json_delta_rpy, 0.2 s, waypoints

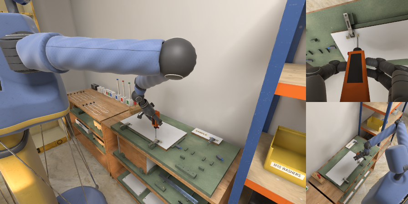R 665 -260 196, 52 0 -85, 2 100 2, 36, tips 0 -29 158, 15 28 160, -15 31 160. Base. Camera 133 -1009 751, 51 76 -40, 83 -56 -1

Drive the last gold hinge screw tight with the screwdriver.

{"arm": {"position": {"x": 1.0, "y": -2.1, "z": 20.3}, "rotation": {"roll": 0.1, "pitch": 0.5, "yaw": -0.5}, "grip": 0.14, "thumb": {"thumb_x": 0.0, "thumb_y": 23.7, "thumb_z": -12.8}, "index": {"index_x": 0.0, "index_y": -19.7, "index_z": -9.8}, "middle": {"middle_x": 0.0, "middle_y": -22.6, "middle_z": -9.7}}}
